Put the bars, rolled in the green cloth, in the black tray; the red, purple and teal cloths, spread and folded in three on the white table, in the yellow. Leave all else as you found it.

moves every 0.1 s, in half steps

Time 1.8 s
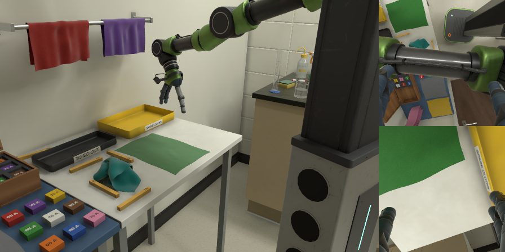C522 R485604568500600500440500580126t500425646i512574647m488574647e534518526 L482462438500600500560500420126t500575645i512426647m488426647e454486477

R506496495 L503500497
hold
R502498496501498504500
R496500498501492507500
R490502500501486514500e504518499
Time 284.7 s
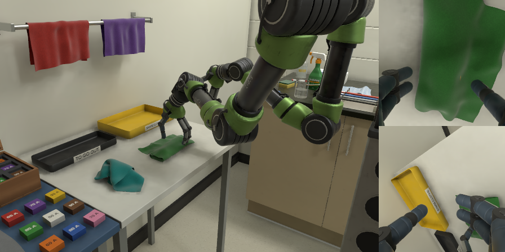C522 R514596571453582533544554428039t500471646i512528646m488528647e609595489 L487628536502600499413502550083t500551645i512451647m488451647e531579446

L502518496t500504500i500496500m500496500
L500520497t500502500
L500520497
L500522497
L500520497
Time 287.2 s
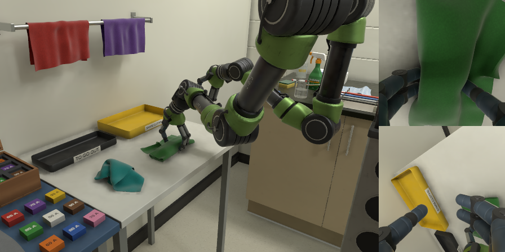C522 R514596571453582533544554428039t500471646i512528646m488528647e609595490 L487635536501600499413501550050t500533644i512465646m488465646e531579446

Lt500497500i500503500m500503500
Lt500502501i500499500m500499500
Lt500506501i500497500m500497500
Lt500506501i500497500
Lt500507501
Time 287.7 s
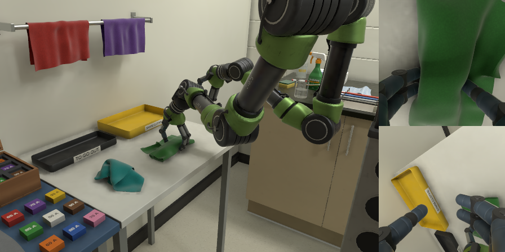C522 R514596571453582533544554428039t500471646i512528646m488528647e609595490 L487635536501600499413501550055t500536645i512464646m488463646e531579446

hold
Lt500505501
Lt500501500
Lt500494500i500504500m500504500
Lt500488498i500508499m500508499
Lt500485498i500511499m500510499
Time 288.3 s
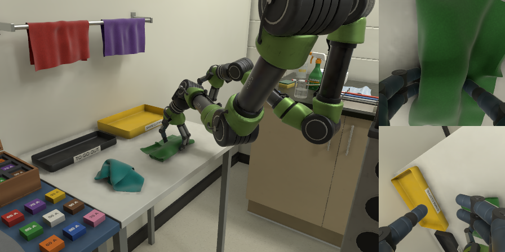C522 R514596571453582533544554428039t500471646i512528646m488528647e609595490 L487634536501600499413501550053t500535645i512465646m488465646e531579446

Lt500486498i500511499m500511499
Lt500489498i500509499m500509499
Lt500491499i500508499m500508499
Lt500494499i500506499m500505499
Lt500496500i500504500m500504500
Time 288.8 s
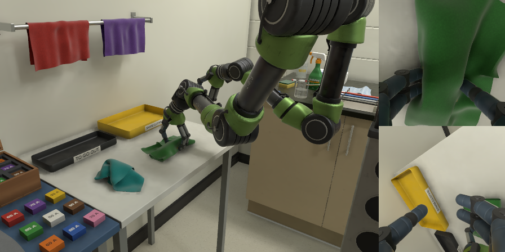C522 R514596571453582533544554428039t500471646i512528646m488528647e609595490 L487635536501600499413501550047t500532645i512467646m488468646e531579446

Lt500497500i500503500m500503500
Lt500498500m500502500
Li500503500
Lt500498500
Lt500494499i500505499m500505499
Lt500490498i500509498m500509498
Lt500487497i500512498m500511498
Li500511498
hold
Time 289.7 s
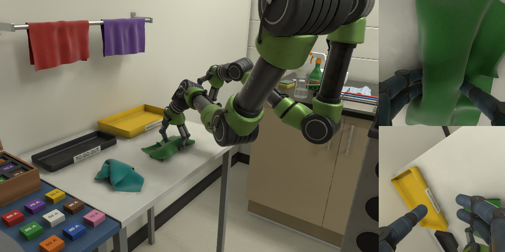C522 R514596571453582533544554428039t500471646i512528646m488528647e609595490 L487635536501600499413501550046t500532644i512468646m488468646e531579446

hold
hold
hold
hold
hold
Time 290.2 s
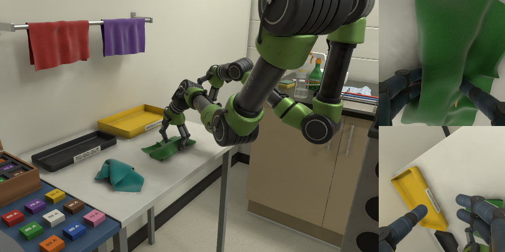C522 R514596571453582533544554428039t500471646i512528646m488528647e609595490 L487635536501600499413501550046t500532644i512468646m488468646e531579446

hold
hold
hold
Lt500487498
hold
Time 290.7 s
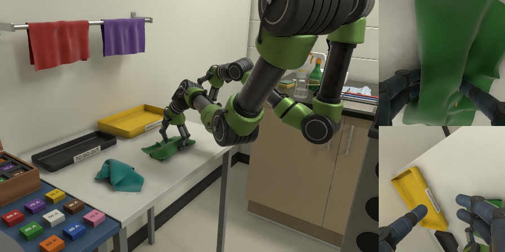C522 R514596571453582533544554428039t500471646i512528646m488528647e609595490 L487635536501600499413501550046t500531644i512468646m488468646e531579446

hold
Li500511498
Lm500511498
hold
hold
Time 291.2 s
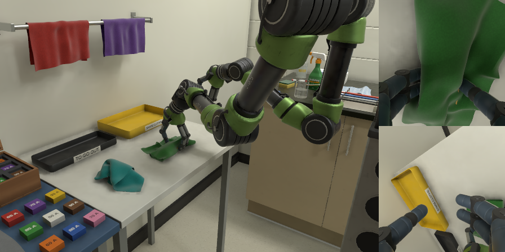C522 R514596571453582533544554428039t500471646i512528646m488528647e609595490 L487635536501600499413501550046t500531645i512468646m488468646e531579446

hold
hold
hold
hold
hold
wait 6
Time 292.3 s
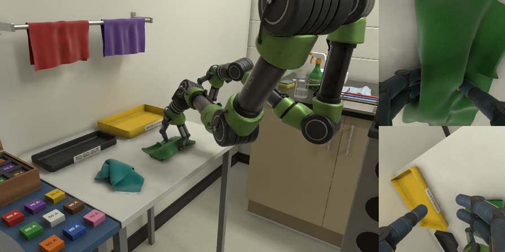C522 R514596571453582533544554428039t500471646i512528646m488528647e609595490 L487635536501600499413501550046t500531645i512468646m488468646e531579446

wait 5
L502500496
L502498496
L503496497
L502494499
hold
L500492497
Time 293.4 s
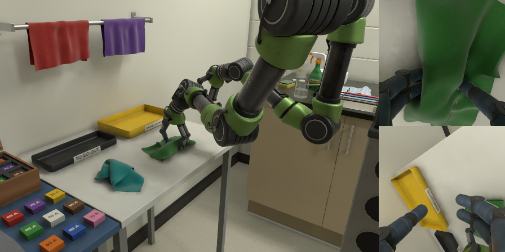C522 R514596571453582533544554428039t500471646i512528646m488528647e609595490 L488634536502600499413502550045t500531645i512468646m488468646e531579446

L500492497
L500490497
hold
L500490497
L500492497
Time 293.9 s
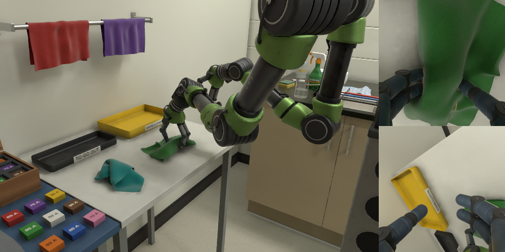C522 R514596571453582533544554428039t500471646i512528646m488528647e609595489 L488633536502600499413502550045t500531645i512468646m488468646e531579446

L500492497
L500494497
hold
hold
hold
L500494500
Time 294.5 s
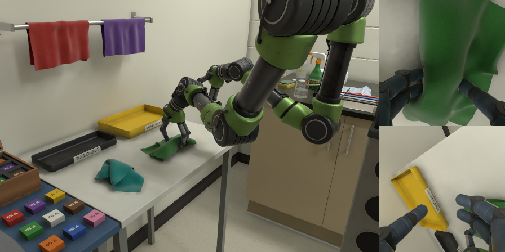C522 R514596571453582533544554428039t500471646i512528646m488528647e609595489 L488632536502600499413502550045t500531645i512468646m488468646e531579446

L500492500
L497490500
L497488500
L497488500
L499488498
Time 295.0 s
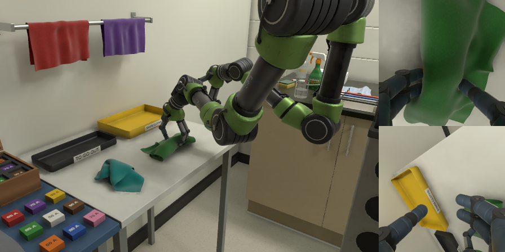C522 R514596571453582533544554428039t500471646i512528646m488528647e609595489 L487630536502600499413502550045t500531645i512468646m488468646e531579446

L499490498
L497490500
hold
L499494498
hold
hold
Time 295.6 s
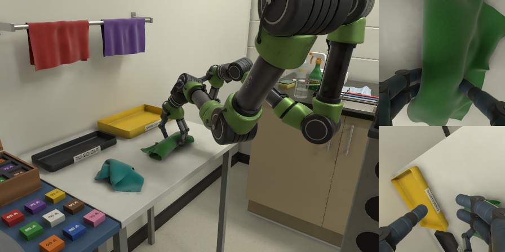C522 R514596571453582533544554428039t500471646i512528646m488528647e609595489 L486629536502600499413502550045t500531645i512468646m488468646e530578447

hold
L497496500
L491494505
L482490512
L474488516
L470486520
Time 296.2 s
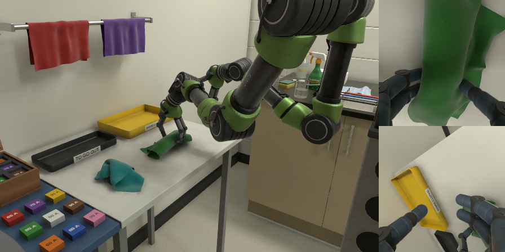C522 R514596571453582533544554428039t500471646i512528646m488528647e609595489 L484628538502600499413502550045t500531645i512468646m488468646e529576449

L468488518
L474490516
L480490511
hold
hold
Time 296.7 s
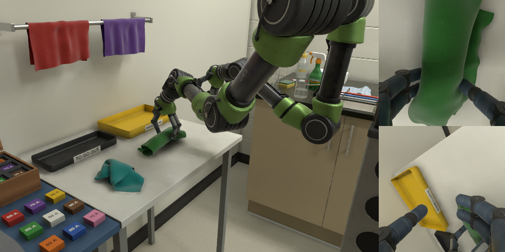C522 R514596571453582533544554428039t500471646i512528646m488528647e609595489 L478626542502600499413502550045t500531645i512468646m488468646e526572454

hold
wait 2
B501501500
B502503500
B503505500
B504506500
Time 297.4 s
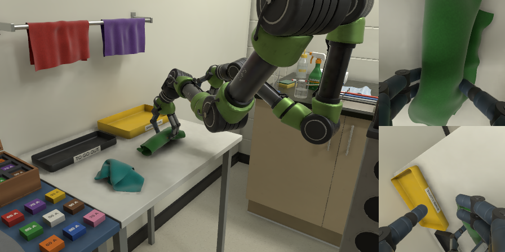C522 R513596570453582533544554428039t500471646i512528646m488528647e608595489 L477626542502600499413502550045t500531645i512468646m488468646e524572453

B504506500
B505507500
B505508500
B506508500
B506508500
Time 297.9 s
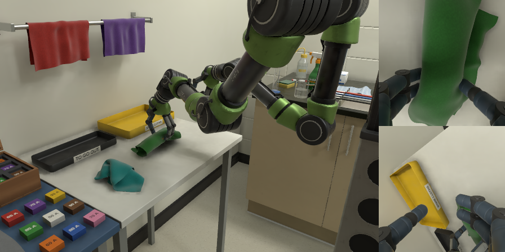C522 R508596569453582533544554428039t500471646i512528646m488528647e604595487 L473626540502600499413502550045t500531645i512468646m488468646e520572451

B506509500
B505509500
B505508500
B505507500
B505507500
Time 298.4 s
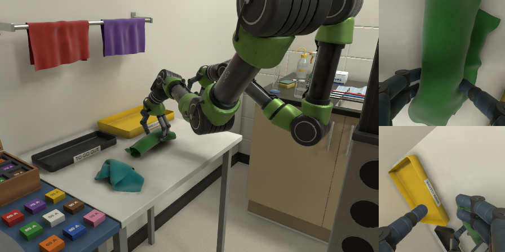C522 R503596566453582533544554428039t500471646i512528646m488528647e599595485 L468626538502600499413502550045t500531645i512468646m488468646e515572449

B504506500
B503504500
B502503500
hold
hold
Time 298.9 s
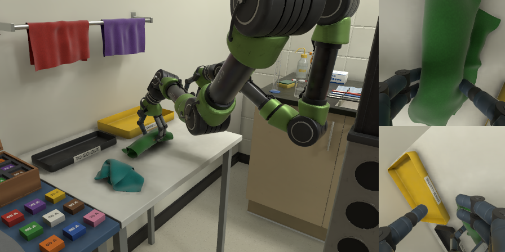C522 R501596566453582533544554428039t500471646i512528646m488528647e596595484 L465626537502600499413502550045t500531645i512468646m488468646e513572448

B501501500
B502502500
B502504500
B503505500
B504506500
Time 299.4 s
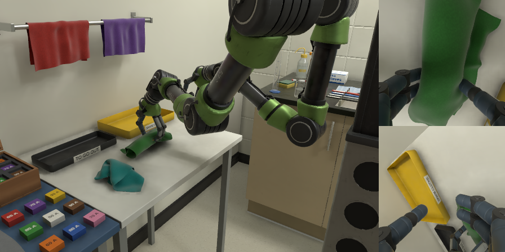C522 R499596565453582533544554428039t500471646i512528646m488528647e595595484 L464626536502600499413502550045t500531645i512468646m488468646e511572448

B505507500
B505508500
B506508500
B506508500
B506508500
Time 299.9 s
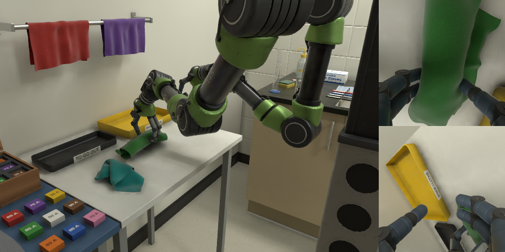C522 R495596563453582533544554428039t500471646i512528646m488528647e590595482 L459626535502600499413502550045t500531645i512468646m488468646e506572446

B505508500
B505508500
B505508500
B505507500
B504506500
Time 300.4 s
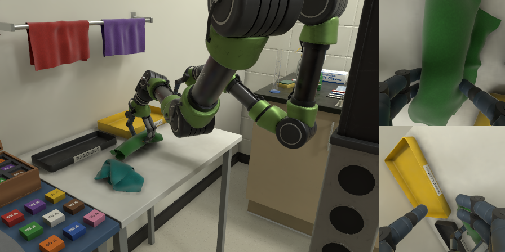C522 R490596561453582533544554428039t500471646i512528646m488528647e585595480 L455626533502600499413502550045t500531645i512468646m488468646e502572444

B504505500
B503504500
B502503500
hold
hold
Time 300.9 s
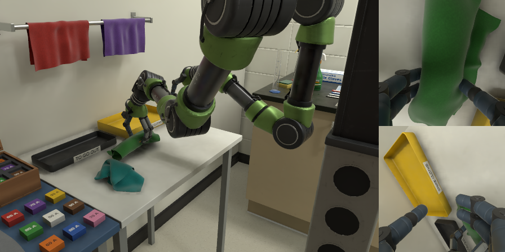C522 R488596561453582533544554428039t500471646i512528646m488528647e583595479 L452626532502600499413502550045t500531645i512468646m488468646e500572443

B501501500
B502503500
B503505500
B503506500
B504506500
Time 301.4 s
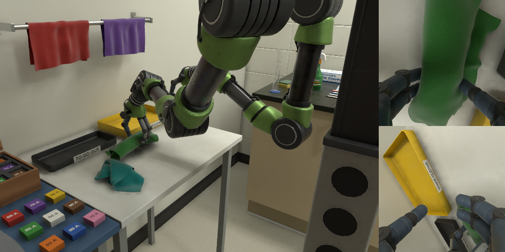C522 R486596560453582533544554428039t500471646i512528646m488528647e581595479 L451626531502600499413502550045t500531645i512468646m488468646e498572443

B505507500
B506508500
B506508500
B506508500
B506509500
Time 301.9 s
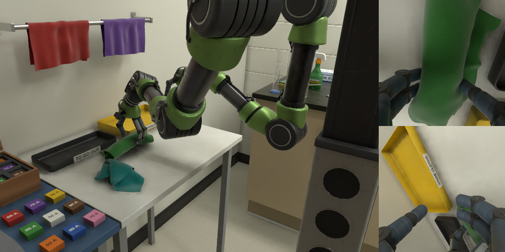C522 R481596558453582533544554428039t500471646i512528646m488528647e577595477 L446626529502600499413502550045t500531645i512468646m488468646e493572441

B505509500
B505508500
B505507500
B505507500
B504506500
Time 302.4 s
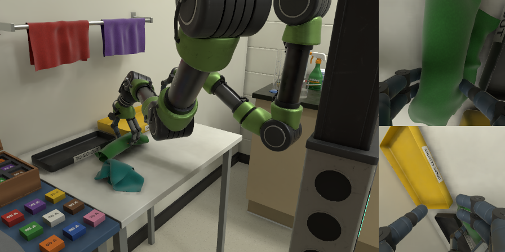C522 R477596556453582533544554428039t500471646i512528646m488528647e572595475 L441626527502600499413502550045t500531645i512468646m488468646e488572439

B503504500
B502503500
hold
hold
B501502500
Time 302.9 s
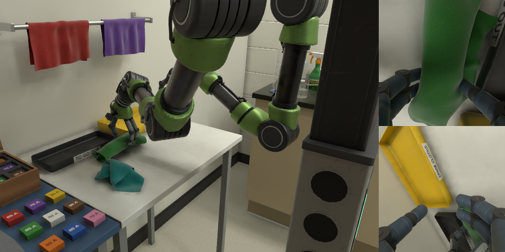C522 R475596555453582533544554428039t500471646i512528646m488528647e570595474 L440626527502600499413502550045t500531645i512468646m488468646e487572438

B502503500
hold
hold
hold
hold
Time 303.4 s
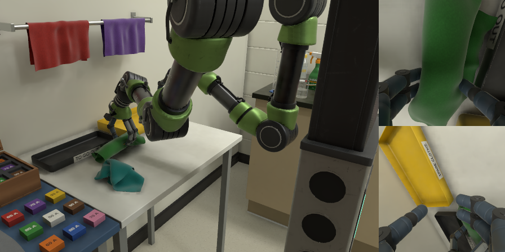C522 R474596555453582533544554428039t500471646i512528646m488528647e569595474 L438626526502600499413502550045t500531645i512468646m488468646e486572438

hold
hold
hold
hold
hold
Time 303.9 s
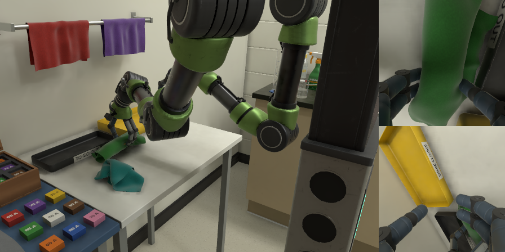C522 R474596555453582533544554428039t500471646i512528646m488528647e570595474 L439626526502600499413502550045t500531645i512468646m488468646e486572438

hold
hold
R502496496e494510505 L502496496e498508501
Re491520508 L500496497e498518501
R500496497e486532511 L500496497e498528504
Re481538515 Le497534505
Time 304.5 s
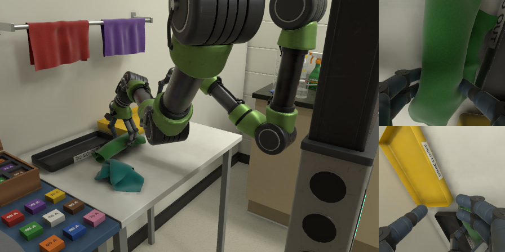C522 R474596555453582533544554428039t500471646i512528646m488528647e569597475 L439626526502600499413502550045t500531645i512468646m488468646e486575438

Re480540516 Le497536505
R500498497e480540516 Le497536505
Re481536515 Le497532505
Re485530513 L500498497e497526505
Le497516505
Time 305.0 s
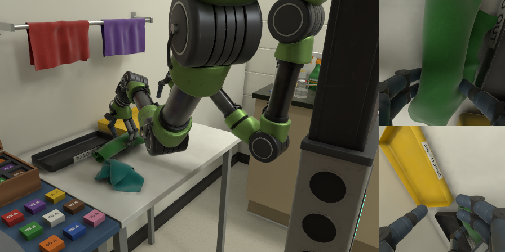C522 R474596555453582533544554428039t500471646i512528646m488528647e565606478 L439626526502600499413502550045t500531645i512468646m488468646e486583439

hold
hold
hold
L499498493
L493498488
L484498477499500498500
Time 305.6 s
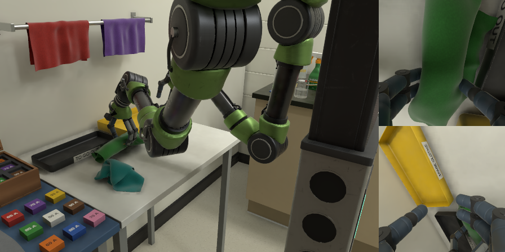C522 R474596555453582533544554428039t500471646i512528646m488528647e564607478 L438626526502600499413502550045t500531645i512468646m488468646e485584439

L477496469
L471496462
L467494457499502498500
L463494455
L462492456497502497500
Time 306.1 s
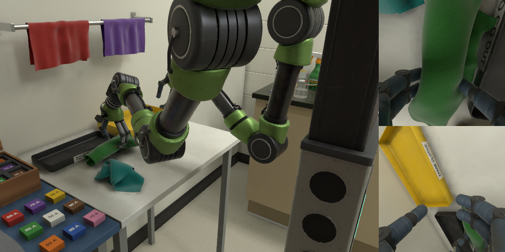C522 R474596555453582533544554428039t500471646i512528646m488528647e564607478 L432625518503600498414503550045t500531645i512468646m488468646e483587434

L464494459
L467494465
L469496471499500498500
L469494478499502498500
L468494483
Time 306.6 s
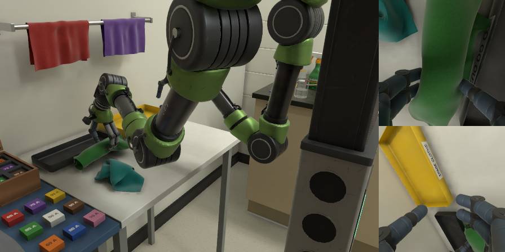C522 R474596555453582533544554428039t500471646i512528646m488528647e564607478 L425625511505600497414506551045t500531645i512468646m488468646e480587431

L467494488
L467494494499502498500
L466496499497502497500
L465498508495502494500
L465500514493504488500
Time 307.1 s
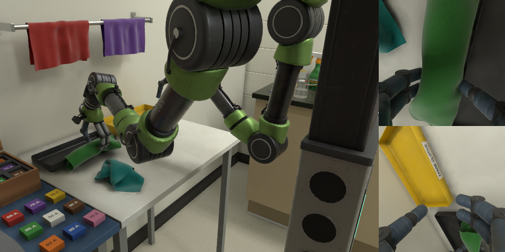C522 R474596555453582533544554428039t500471646i512528646m488528647e564607478 L417624511507600495415508552045t500531645i512468646m488468646e475584433

L461502519489504483500
L461502522488502482500
L465502521490500485500
L470504520494500489500
L471504518
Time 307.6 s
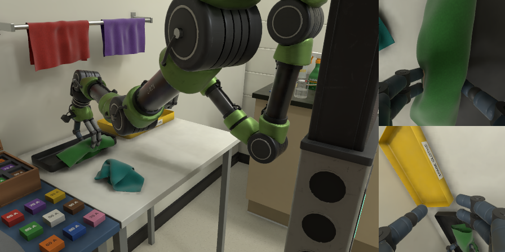C522 R474596555453582533544554428039t500471646i512528646m488528647e564607478 L409626515519597487418523552045t500531645i512468646m488469646e464569443

L473506517
L474508516503500503500
L474510516505500506500
L476514515509500514500
L477516513512500518500
